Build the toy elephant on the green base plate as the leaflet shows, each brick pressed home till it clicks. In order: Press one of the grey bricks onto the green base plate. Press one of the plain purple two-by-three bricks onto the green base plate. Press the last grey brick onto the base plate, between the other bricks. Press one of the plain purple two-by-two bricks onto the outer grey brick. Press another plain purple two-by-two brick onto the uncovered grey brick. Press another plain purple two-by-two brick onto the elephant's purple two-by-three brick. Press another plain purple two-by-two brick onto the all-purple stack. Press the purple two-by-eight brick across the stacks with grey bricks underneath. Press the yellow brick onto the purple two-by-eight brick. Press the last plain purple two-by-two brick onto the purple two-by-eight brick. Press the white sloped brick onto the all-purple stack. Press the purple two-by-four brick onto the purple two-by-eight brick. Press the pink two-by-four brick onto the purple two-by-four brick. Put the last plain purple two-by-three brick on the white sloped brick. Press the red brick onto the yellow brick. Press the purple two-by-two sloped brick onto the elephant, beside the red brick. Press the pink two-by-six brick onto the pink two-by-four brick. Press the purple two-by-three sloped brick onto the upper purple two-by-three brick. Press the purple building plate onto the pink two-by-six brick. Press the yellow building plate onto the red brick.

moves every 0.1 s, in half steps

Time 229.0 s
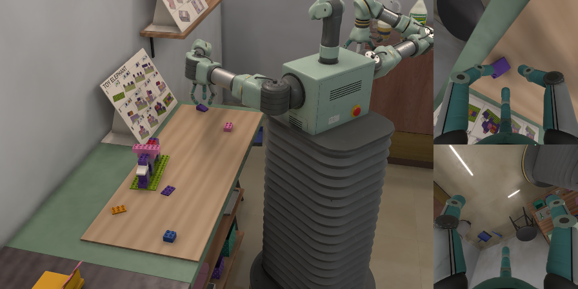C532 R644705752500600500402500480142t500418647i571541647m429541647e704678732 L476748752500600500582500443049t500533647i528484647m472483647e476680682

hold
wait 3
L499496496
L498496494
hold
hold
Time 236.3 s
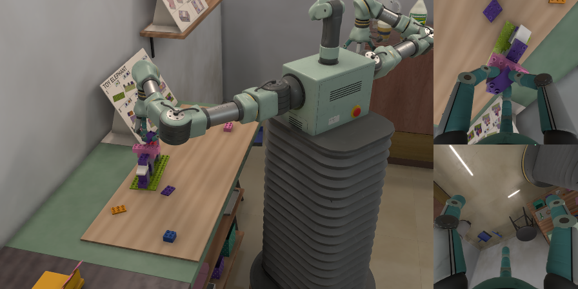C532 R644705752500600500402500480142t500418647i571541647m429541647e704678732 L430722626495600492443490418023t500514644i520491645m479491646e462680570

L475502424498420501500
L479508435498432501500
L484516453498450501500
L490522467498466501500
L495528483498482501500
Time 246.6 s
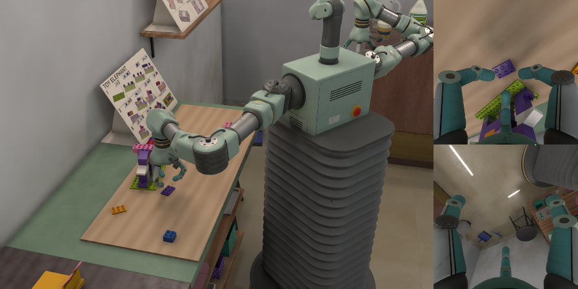C532 R644705752500600500402500480142t500418647i571541647m429541647e704677732 L448751599500600499454500411044t500532634i525485632m474485632e489688542

L500516500
hold
hold
hold
L501516498
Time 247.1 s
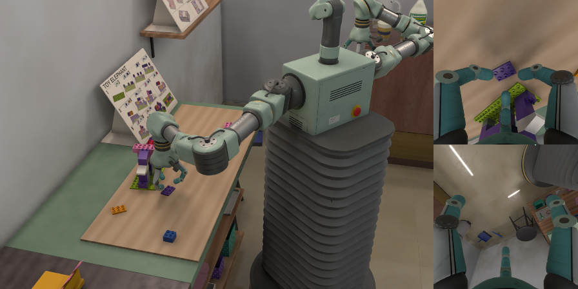C532 R644705752500600500402500480142t500418647i571541647m429541647e704677732 L448753599500600500454500411046t500531633i527485632m473485633e488688542

L499532498502502499500
L499542498
L500538500
L500526500
L500512500
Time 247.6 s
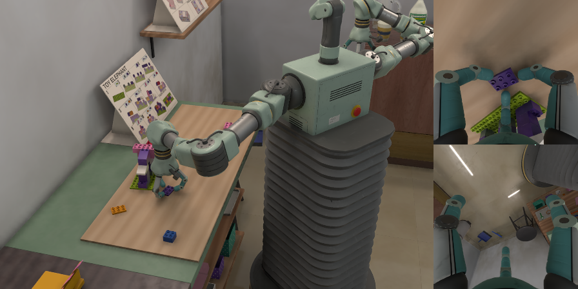C532 R644705752500600500402500480142t500418647i571541647m429541647e704677732 L447761599501600500453500412046t500531633i527485632m473485633e488690543

hold
hold
Lt500497500i497502500m504502500
Lt500490500i490506500m511506500
L501500498t500490500i490506500
Lt500499500i499500500m501501499
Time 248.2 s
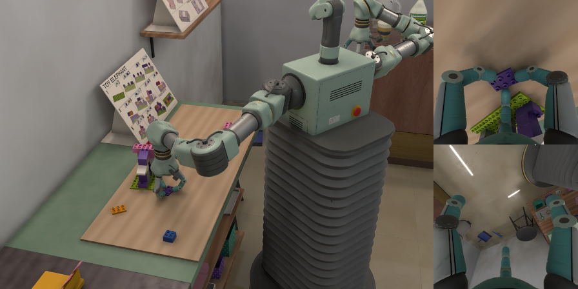C532 R644705752500600500402500480142t500418647i571541647m429541647e704677732 L447761599500600500453500412033t500524633i522488633m479488634e488690543

Lt500499498i497501497m503501496
Lt500497497i494502495m506503494
L502498499t500495497i492504495m508504495
hold
hold
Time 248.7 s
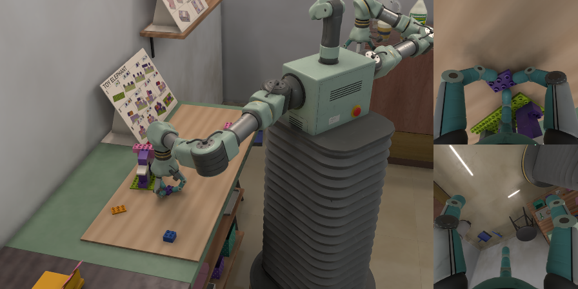C532 R644705752500600500402500480142t500418647i571541647m429541647e704677732 L447761599500600500453500412031t500521630i523489632m478490631e488690543

Lt500499500i491502496m508501497
hold
hold
L501482498m509501496e502504499
L502464499i491501496
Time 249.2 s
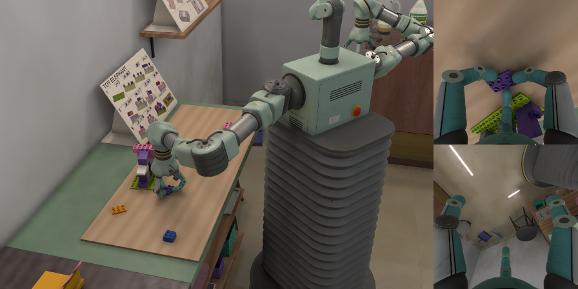C532 R644705752500600500402500480142t500418647i571541647m429541647e704677732 L447761599500600500453500412031t500521631i523489632m478490632e488690543

L500436500
L497414503500498500500m509500496
L491390511500494500500m510500496
L484374524500490500500e470470519
L472370538500484500500e450468536
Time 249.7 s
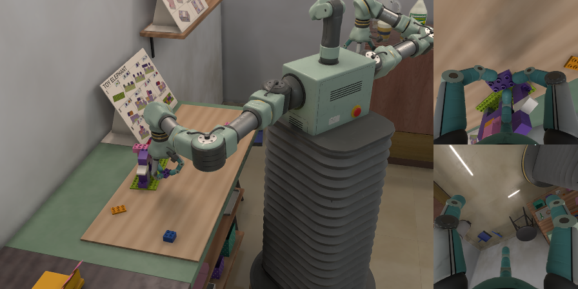C532 R644705752500600500402500480142t500418647i571541647m429541647e704678733 L446744600500600500455500411031t500521631i523489632m478490632e486685543

L459376552502480499500e434472551
L444396571502472499500
L435422584504466499500i490501495
L435464584504466499500t500499499i492502496m508503496
L443500574504470499500
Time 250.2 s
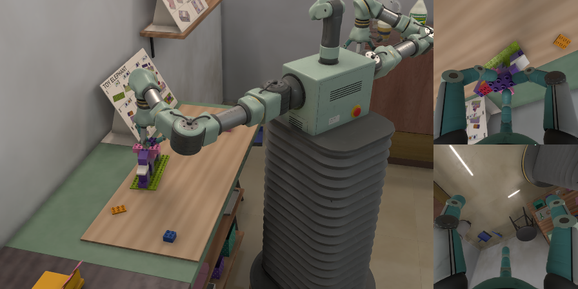C532 R644705752500600500402500480142t500418647i571541647m429541647e704678733 L434721616501600502476502403031t500521631i523489632m478490632e470680558

L461526549502480499500
L479536527500488500500m508502496
L494532508
L500522500501498502500
L501510498
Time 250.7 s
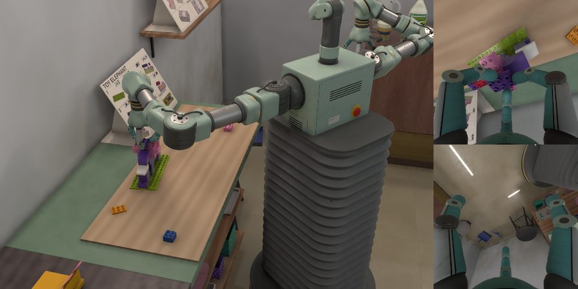C532 R644705752500600500402500480142t500418647i571541647m429541647e704678732 L428727623501600503486503401031t500521630i523489632m478490632e466680564

hold
hold
L502498499
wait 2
L501502498501498502500
L501508498502498501500m508501496
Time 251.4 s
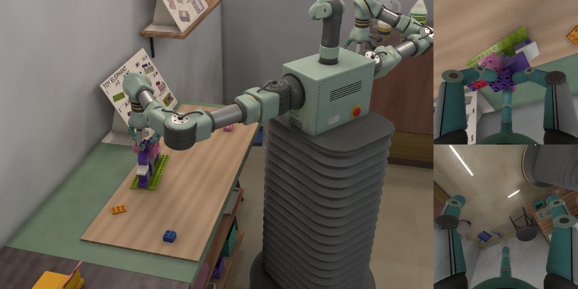C532 R644705752500600500402500480142t500418647i571541647m429541647e704678732 L428728623500600503486503401031t500521630i523489632m478490632e466680564

L501510496502498501500
L501510496
L499506498
L501504502
hold
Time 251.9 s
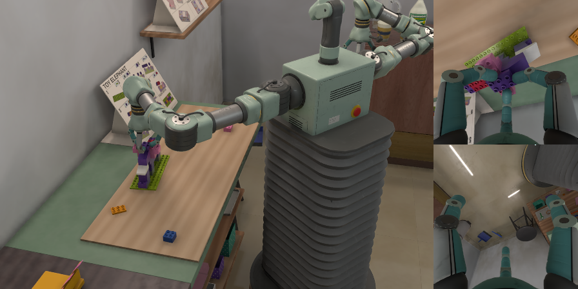C532 R644705752500600500402500480142t500418647i571541647m429541647e704678732 L428730623500600504487504401031t500521630i523489632m478490632e467681563

L504500501m508502496
L504502499
L503506497
L503508497
L501508498
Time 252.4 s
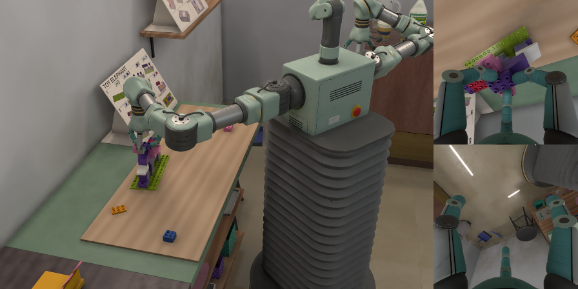C532 R644705752500600500402500480142t500418647i571541647m429541647e704678732 L428731623499600504487504401030t500521630i522490631m478491632e467681562

hold
hold
L502492499i494501498m506501497
L502482501t500499500i498500499m502500499
L504476507496500499500t500501500i501500500m499500500
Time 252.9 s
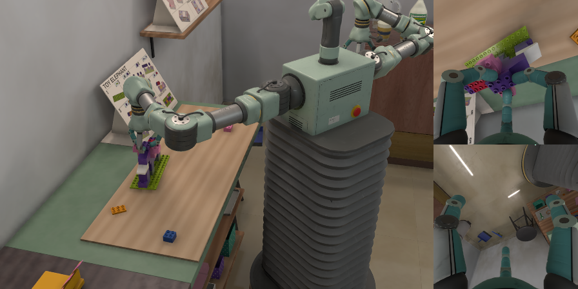C532 R644705752500600500402500480142t500418647i571541647m429541647e704678732 L428730623500600504487504401030t500520630i523490632m478491632e467681563

L505476511492502500500t500502500i501499500m498499500
L505480511
L504486505496502499500t500498503i496499501m504499501
Li491503501m508501501
L499498498t500497502m507501501
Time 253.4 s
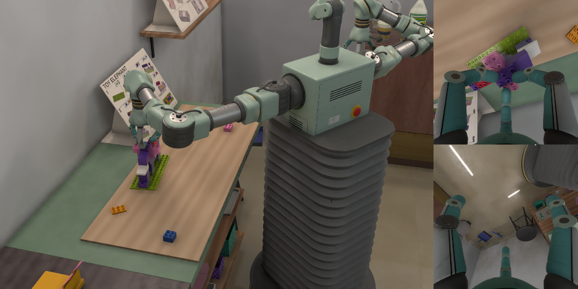C532 R644705752500600500402500480142t500418647i571541647m429541647e704678732 L428727625500600500486500401025t500520633i518490633m481490633e465680566

L501502498t500497500i496502500
Lt500497500i497501500m504502500
L502502499t500501500i499500500m501500500
L502502499t500499499i496502498m504502498
L501508498t500498500i499501500m501501500
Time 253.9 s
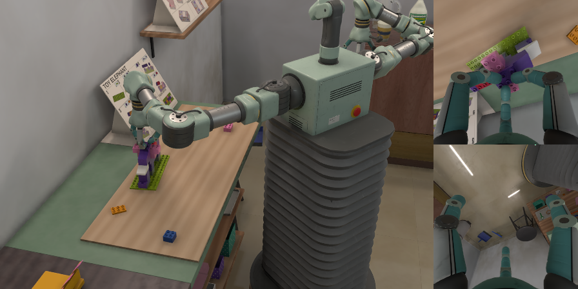C532 R644705752500600500402500480142t500418647i571541647m429541647e704678732 L428728625500600500486500401017t500518632i513492632m486492632e465680566

L501512498t500498499i498501498m503502498
L501518498t500496498i495503497m505503497
L502520499t500499500i501499501m499499501
L502520499t500501501
L501518498t500500501i500500501m500500501
